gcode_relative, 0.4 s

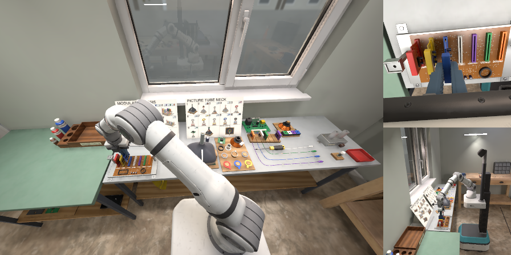R 441 523 115, 0 0 -100, 2 -100 0, 11. Base. Camera 4 147 771, 69 -4 -72, -5 -100 0

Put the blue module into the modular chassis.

G91 G1 X0.2 Y0.6 Z-5.3 A0.0 B0.0 C0.0 S0.0
